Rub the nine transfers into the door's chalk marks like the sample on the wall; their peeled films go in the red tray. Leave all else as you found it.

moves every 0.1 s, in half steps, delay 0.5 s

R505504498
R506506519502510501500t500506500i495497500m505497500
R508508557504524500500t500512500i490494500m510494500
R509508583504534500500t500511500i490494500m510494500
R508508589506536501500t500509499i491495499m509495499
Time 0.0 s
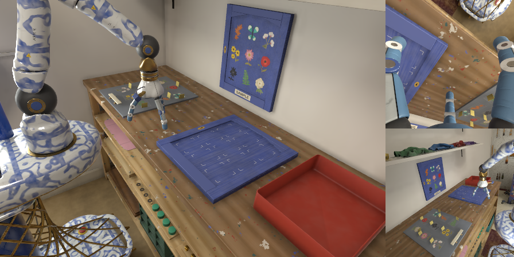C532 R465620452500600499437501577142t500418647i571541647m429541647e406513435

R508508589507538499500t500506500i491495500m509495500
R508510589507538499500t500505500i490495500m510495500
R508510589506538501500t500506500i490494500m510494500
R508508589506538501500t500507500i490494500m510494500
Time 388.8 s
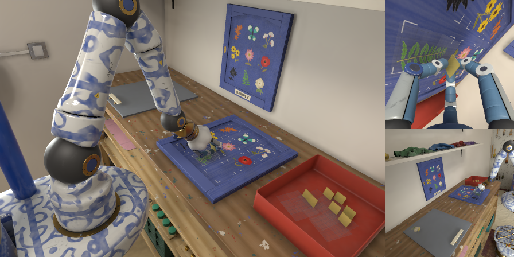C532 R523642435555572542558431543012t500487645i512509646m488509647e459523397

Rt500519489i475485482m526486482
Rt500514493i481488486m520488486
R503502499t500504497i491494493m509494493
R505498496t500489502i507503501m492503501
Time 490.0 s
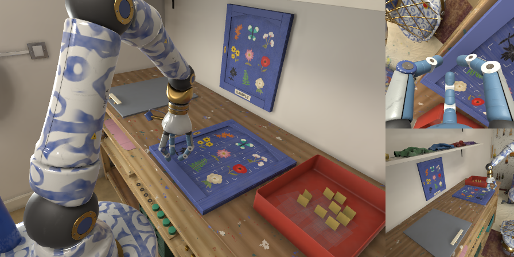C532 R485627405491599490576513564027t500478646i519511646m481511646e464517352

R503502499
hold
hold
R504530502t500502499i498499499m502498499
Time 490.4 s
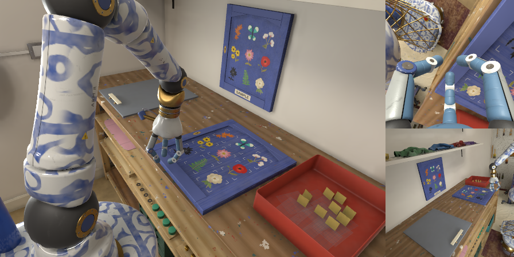C532 R481627402489599492582514556027t500478646i519511646m481511646e462516350

R504572505t500508497i490494496m510494496
R506588506t500502499i497498499m503498499
R505572503t500508497i490494495m510494495
R503552499t500497502i504502502m496502502
R501542498i505503503
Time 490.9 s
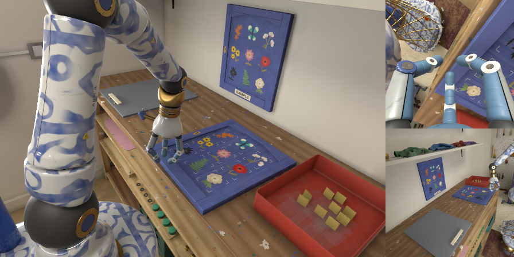C532 R481627403489599492582514556027t500478646i519511646m481511646e462517351

R503530499
hold
hold
R503502499
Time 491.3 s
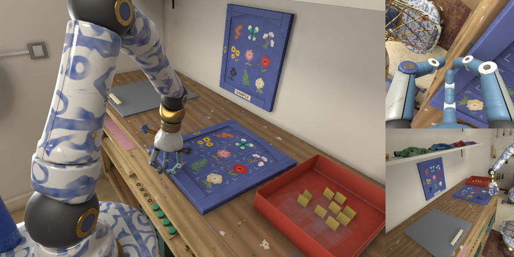C532 R482643403489599491582514556011t500485644i511506643m489506643e467522360

hold
R504504500
R511504506
R518502510
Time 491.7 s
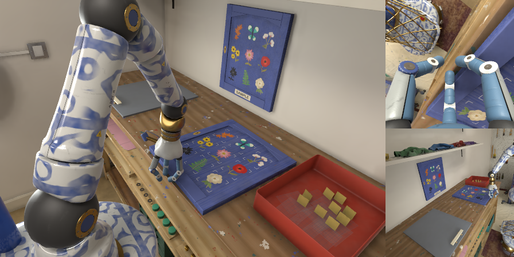C532 R482647403489599492582514556023t500481646i517510647m484509646e468523362

R521502512
R523504512m499504501
R525504516
R525504516i500506501m498507502
R524504515m498508502
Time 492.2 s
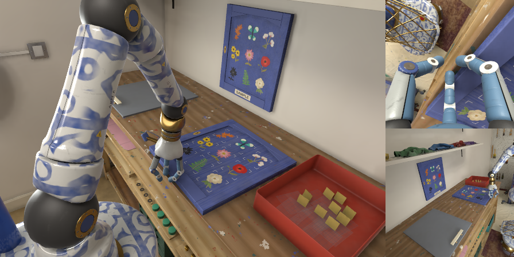C532 R483647404489599491582514556022t500481646i517508646m483507646e468524363

R525504513i501507501m498508502
R526504514i501508501m498509502
R523504512i501508501m498510502
R511496506i501508501
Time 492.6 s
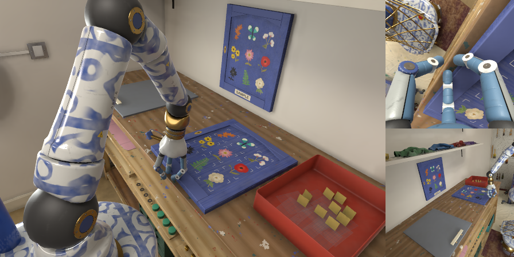C532 R486647406489599491582514556021t500480646i517506646m483505645e470525364

R499480497m498509502
R494450494
R497432494i500498500m500499500
R499452497i500495500m501495499
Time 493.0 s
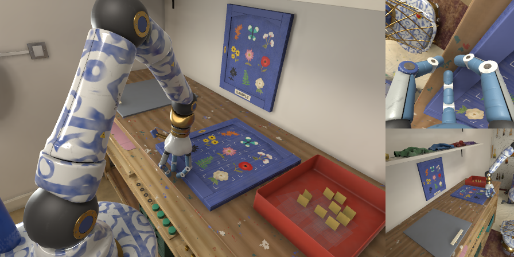C532 R490647409489599491582514556022t500480646i517508646m483508646e472527366

Rm501494499
hold
R503504499
hold
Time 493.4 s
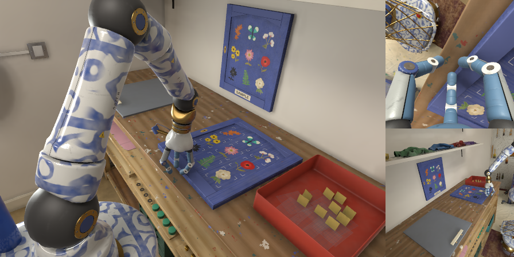C532 R489639408489599492582514556029t500480646i518515647m482517648e468522360

hold
hold
hold
R537504507503486499500t500496500i503501500m498501500
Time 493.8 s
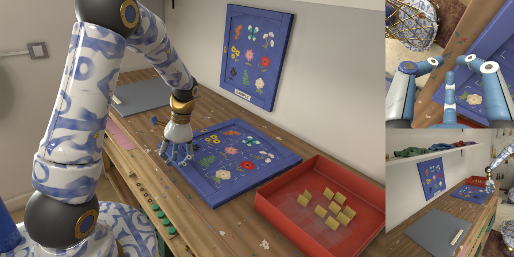C532 R489635408489599492582514556025t500480646i518510647m482511647e468521359

R572504514505472498500t500495500i504502500m496502500
R591506518505464498500
R589506517505464498500
R588506519506464497500t500499500
R589506517505464496500
R589506517505464496500
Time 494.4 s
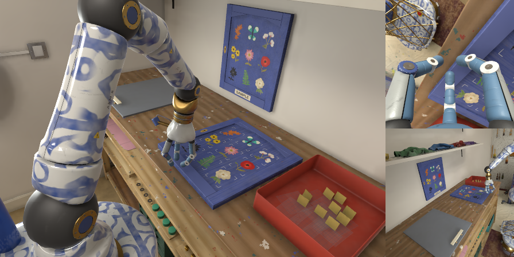C532 R496635410490599492576513564029t500477647i519511647m481511647e471523360

R591506518506464497500
R590506519506464497500
R589506517505466496500
R589506517505466496500
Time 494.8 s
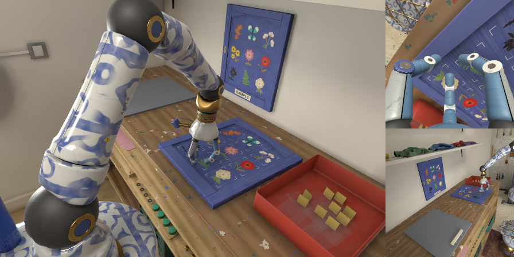C532 R514636413493600493557510582034t500475647i521512647m478513647e480528364

R589506517506464497500
R589506517506464497500
R589506517506464497500
R589506517506464497500
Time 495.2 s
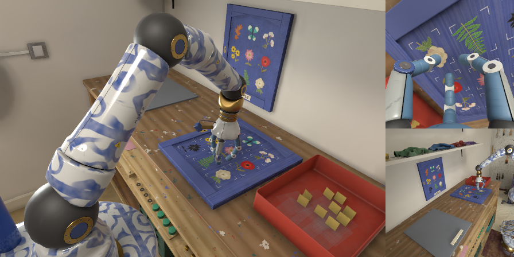C532 R532637417496600495534506594034t500475647i521512647m478513647e490536366

R584506517506468497500
R553506511504480497500
R522504505
hold
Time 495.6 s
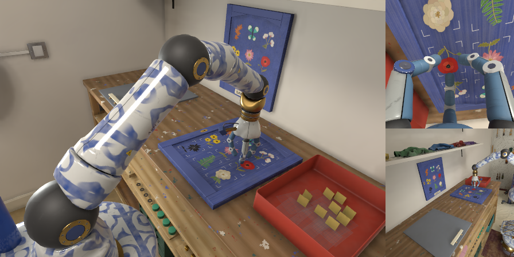C532 R550637421499600498509502600034t500475647i521512647m478513647e501546367

hold
R503504499 B501501500
B505507500
B514518500
